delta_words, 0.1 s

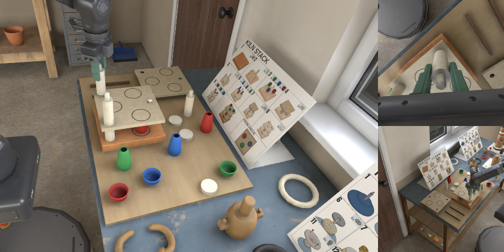R -224 535 815, 0 100 0, 24 0 97, 29. Base. Camera 724, 8 66 75, 99 -13 0

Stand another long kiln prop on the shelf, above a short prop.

R down 4 close 6 B500500500
